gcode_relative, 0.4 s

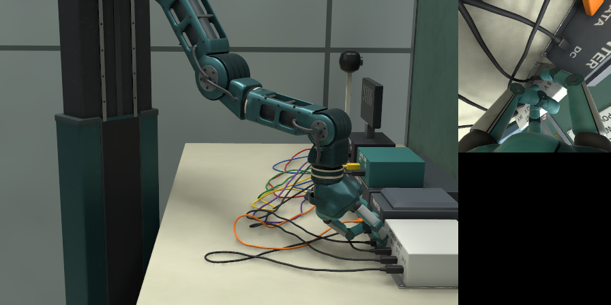R 584 117 28, 44 47 -76, 54 54 65, 30, tips 0 30 106, 17 10 151, -17 10 150. Base. Camera 1229 -910 480, -69 68 -23, 70 71 1

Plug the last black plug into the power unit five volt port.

G91 G1 X-3.6 Y-3.3 Z11.0 A0.0 B0.0 C0.0 S29.3
